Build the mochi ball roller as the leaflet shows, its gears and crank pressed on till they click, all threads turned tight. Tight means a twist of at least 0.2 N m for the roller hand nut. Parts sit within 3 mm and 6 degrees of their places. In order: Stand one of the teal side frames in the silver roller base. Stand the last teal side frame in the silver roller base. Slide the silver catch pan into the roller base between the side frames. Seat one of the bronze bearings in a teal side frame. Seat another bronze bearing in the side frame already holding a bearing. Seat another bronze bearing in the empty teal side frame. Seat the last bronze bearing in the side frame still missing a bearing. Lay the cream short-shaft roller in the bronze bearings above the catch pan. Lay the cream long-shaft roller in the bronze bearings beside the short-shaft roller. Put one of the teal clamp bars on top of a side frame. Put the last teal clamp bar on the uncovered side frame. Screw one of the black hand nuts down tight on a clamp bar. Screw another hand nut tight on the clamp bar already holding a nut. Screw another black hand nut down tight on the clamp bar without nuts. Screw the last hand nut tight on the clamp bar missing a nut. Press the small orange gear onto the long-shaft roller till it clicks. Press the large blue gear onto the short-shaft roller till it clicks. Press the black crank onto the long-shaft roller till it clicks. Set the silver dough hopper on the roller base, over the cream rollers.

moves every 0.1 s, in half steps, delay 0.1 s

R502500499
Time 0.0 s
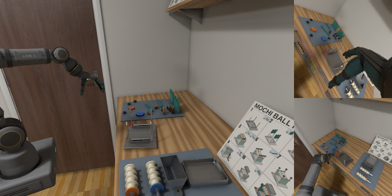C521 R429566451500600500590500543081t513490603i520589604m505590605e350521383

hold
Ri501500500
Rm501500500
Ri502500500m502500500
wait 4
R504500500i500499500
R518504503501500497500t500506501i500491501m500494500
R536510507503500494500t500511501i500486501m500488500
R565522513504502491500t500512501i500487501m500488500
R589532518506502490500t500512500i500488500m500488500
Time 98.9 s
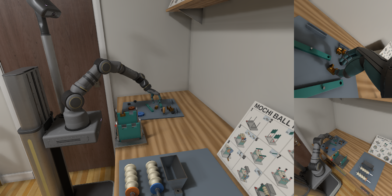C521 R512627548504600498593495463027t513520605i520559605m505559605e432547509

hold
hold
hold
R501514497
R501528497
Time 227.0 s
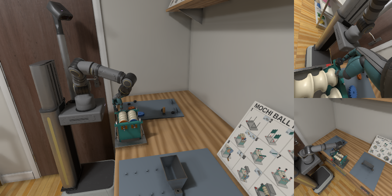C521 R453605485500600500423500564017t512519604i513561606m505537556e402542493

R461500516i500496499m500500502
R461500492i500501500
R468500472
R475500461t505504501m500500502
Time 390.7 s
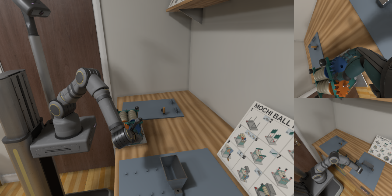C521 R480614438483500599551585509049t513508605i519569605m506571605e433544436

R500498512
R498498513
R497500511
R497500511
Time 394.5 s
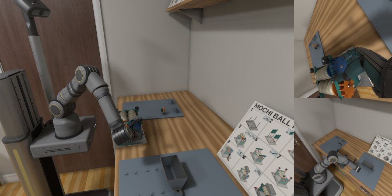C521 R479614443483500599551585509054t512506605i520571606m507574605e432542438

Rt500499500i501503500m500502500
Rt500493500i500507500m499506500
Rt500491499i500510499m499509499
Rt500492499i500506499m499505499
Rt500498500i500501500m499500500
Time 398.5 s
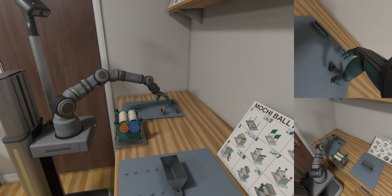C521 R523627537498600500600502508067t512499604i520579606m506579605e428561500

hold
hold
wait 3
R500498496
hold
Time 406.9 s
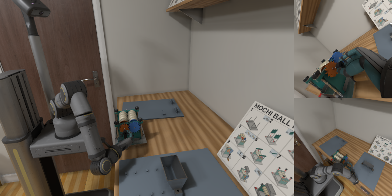C521 R468615432482500598598500518012t511528604i520553605m503551604e424553414

hold
R500500500503502501500
R500500500504506500500
R498500501504506500500
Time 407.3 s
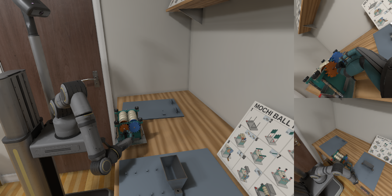C521 R468615432484499599599500516011t510528604i520552605m503551604e424553414

R497500506503504501500
R497500511t504525489m501485492
R499500514
R499498514
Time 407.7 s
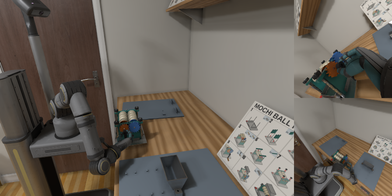C521 R467615433485498599599500515011t510528604i520552605m502551604e424552414

R498498513
R498498513
R498500513
R498500517
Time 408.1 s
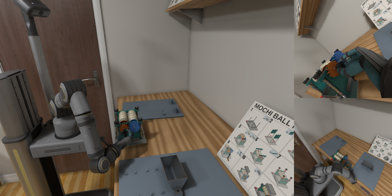C521 R467615435486498599599500514011t510528604i520552605m502550604e423552415

R498500520
R501498502
hold
Rt506525489i497485494
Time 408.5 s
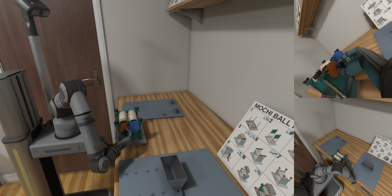C521 R467615435485498599599500515011t509528603i520552605m502550604e424552415

hold
R499500503
hold
R500500500
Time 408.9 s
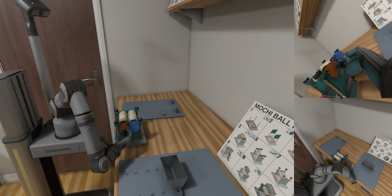C521 R467615435485498599599500515011t510527604i519553605m502549604e424552415

R501500495
R502500492
hold
hold
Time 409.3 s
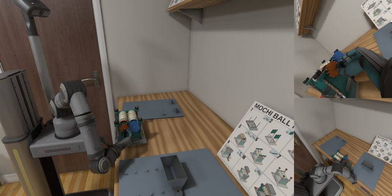C521 R467615434485498599599500515011t510527604i519553605m502549604e424552414

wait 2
R500498500
R499498498503500501500
R498498501
R499498505
R497498511
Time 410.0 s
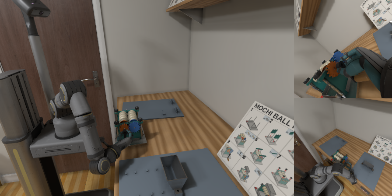C521 R467615434485496599599500515011t511527604i519553605m502549604e423552414

R498498513
R498500513
R498500513
R498500513
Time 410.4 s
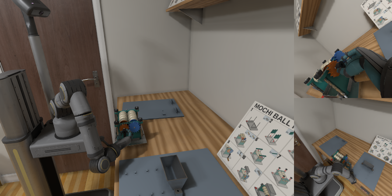C521 R466615436485496599599500515011t511527604i519553605m502549604e423551415

R498500513
R500500512
R501500509
R500500507
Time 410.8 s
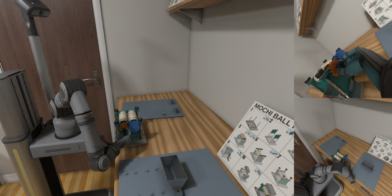C521 R466615438485496599599500515011t511527604i519553605m502549604e423551415

hold
R500498507
R500498507
R499498510
R500498512
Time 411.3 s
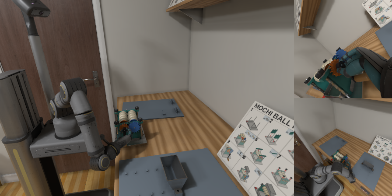C521 R466615438485496599599500515011t511528604i519553605m502549604e423550416

hold
hold
R500498507
R500498504
R500498500
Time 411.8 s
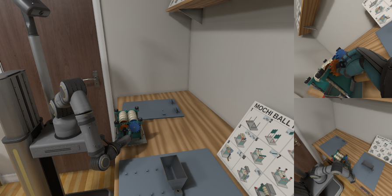C521 R466615438485496599599500515011t510528604i519553605m502549604e423551416

R501498497
R503498494
R504500491
R502500492
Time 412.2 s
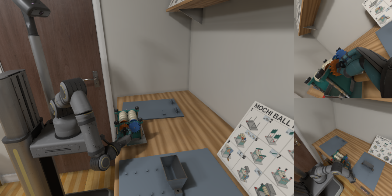C521 R466615438485496599599500515011t510527604i519553605m502549604e424551415

R501500495500500500500
hold
hold
R502500499
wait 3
R500500500
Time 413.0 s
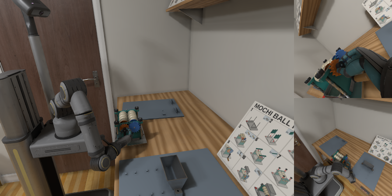C521 R466615438485496599599500515011t511527604i519553605m502549604e424551415

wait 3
Rt503518493i499488496m502490495
Rt501505499i500496499m501497499
Rt500499500i500501500m500501500
Rt500499500i499502500m499501500
Rt500499500i499502500m499502500
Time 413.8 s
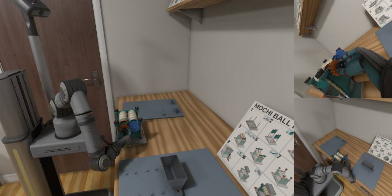C521 R466615438485496599599500515014t511525604i519554605m502550604e424551415

Rt500499500i500502500m499502500
Rt500493500i500506500m500507500
Rt501492500i501506500m502508501
Rt502491500i501504500m502507501
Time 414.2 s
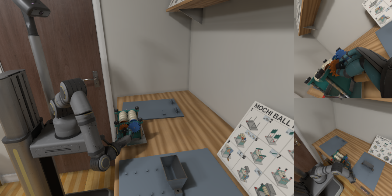C521 R466615438485496599599500515025t511520604i519560605m502557605e424551415

Rt503494500i501501500m503504500
Rt502498500m502502500
Rt500502500
hold
hold
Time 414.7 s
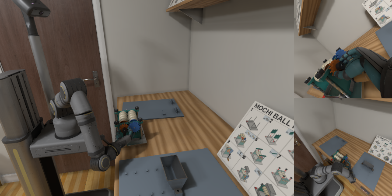C521 R466615438485496599599500515031t513517604i520561605m505560605e424551415

R502500496t500500501i500501500m500502500
R506498478t500493500i500507500m500508500
R509496456497500499500t500488500i500513500m500513500
R517488433485500497500t500484500i500516500m500516500
R523478420469500495500t500482500i500517500m500517500
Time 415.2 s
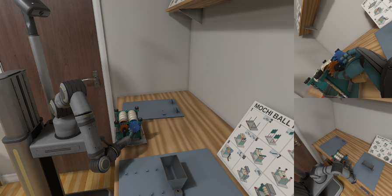C521 R467615433485497599599500515049t513509605i520570605m505570605e423552414

R534464423451500491500t500483499i500514500m500517500
R544454433441500490500
R555452443436500489500i500505499
R561458446435500487500
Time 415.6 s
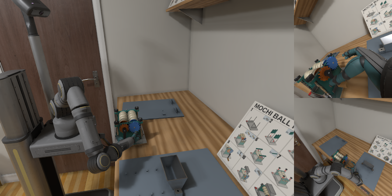C521 R473609419485528595599500516081t512491604i520587605m505589605e421546418

R568468445435500487500
R572476445436500489500
R578488443436500489500
R582496441437500490500
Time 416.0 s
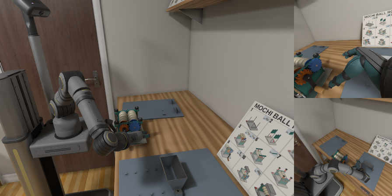C521 R486605408488564576599499517081t512490603i520589604m505590605e423544422

R585508439438502489500
R586516437438502489500
R587524438438502489500
R587530438441502490500
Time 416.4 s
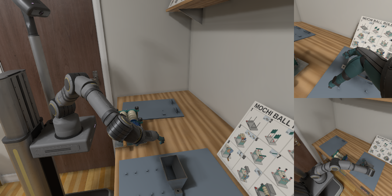C521 R501607395492589545599500517081t512490603i520589604m505590605e428549423

R584536442443504489500
R578538448446504490500
R559534462454502492500
R539528475466502494500
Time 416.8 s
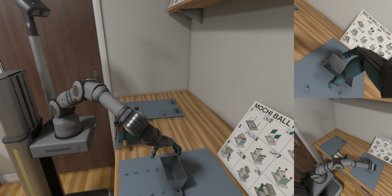C521 R516614384498599512599500515081t513490603i520589604m505590605e435556424

R519518489479500496500
hold
R502502499497500499500
hold
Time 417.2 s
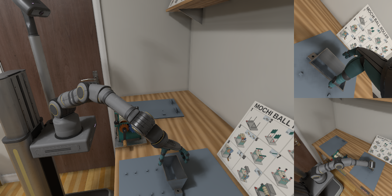C521 R519616381500600500599500515081t513490603i520589604m505590605e436557425

hold
R499514503
R499526505
R500532507
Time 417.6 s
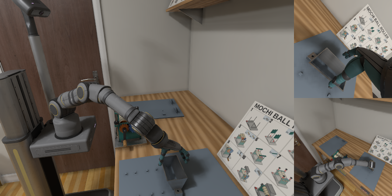C521 R519618381500600500599500515081t513490603i520589604m505590605e436557425

R500532507
R500524504
R500518500
hold
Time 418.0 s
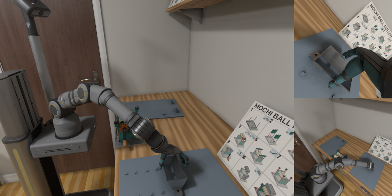C521 R519623382500600500599500515081t513490603i520589604m505590605e436558425

R500504500
hold
hold
hold
Rt500507501i500497501m500497500
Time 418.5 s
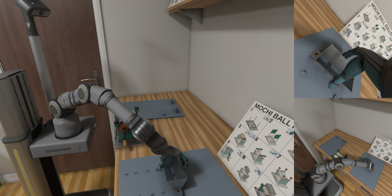C521 R519624382500600500599500515081t513490603i520589604m505590605e436558425

Rt500509501i500495501m500495500
R500498500t500508501m500495500
Rt500502500i500496500m500495500
R500498500t500499500i501500500m500495500
Ri500501500m500495500
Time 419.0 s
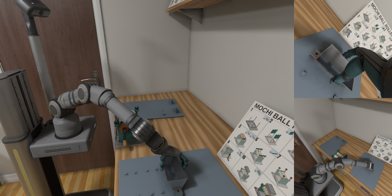C521 R519624382500600500599500515074t513497604i520584605m505583605e436558425

Rm501495500
Rt500502500m501500500
Rt500514501i500494501m500495500
Rt501526501i499487502m500489500
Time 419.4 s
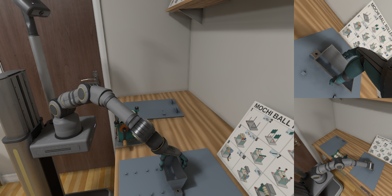C521 R519624382500600500599500515074t513496604i520585605m506581605e436558425

Rt501533499i499484502m499483499
hold
Rt501532498i499484501m500483498
hold
Rm500483498
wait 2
R500480500
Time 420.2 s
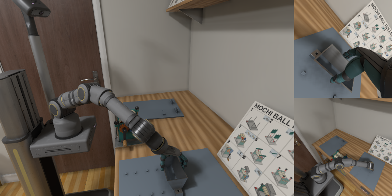C521 R519624382500600500599500515069t513499605i520581606m505580605e436558425

R498458504
R492430518
R482414536e480436537
R473408553501500497500e469420550
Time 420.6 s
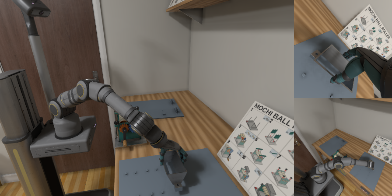C521 R518614385500600500599500515069t513499605i520581606m505580605e434552428

R466414566
R461422576503498498500
R455428582
R450434586502498499500
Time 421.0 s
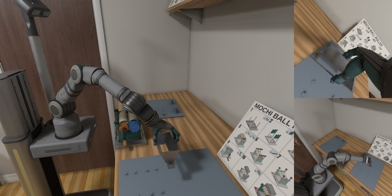C521 R511599398502600501599498515069t513499605i520581606m505580605e425537438

R448440590
R447446595
R443450597
R441454601503498501500
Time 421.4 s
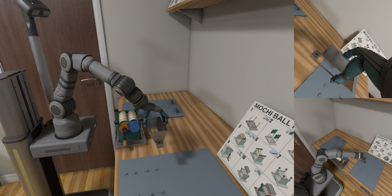C521 R502589415503600501599497515069t513499605i520581606m505580605e411525448

R437458603
R436464606501498502500
R435470607t503532497
R431478609
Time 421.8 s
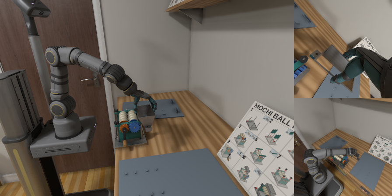C521 R490583434503600502599497516069t513499605i520581606m505580605e393520453

R428484608499498503500
R427494609
R428506608498498504500
R431520600
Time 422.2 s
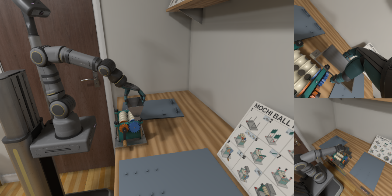C521 R477582454502600501599498517069t514499604i520581606m505580605e375521456

R437530587t500532498i500485501m499483498
R454536561499498503500
R473532537
R488522516
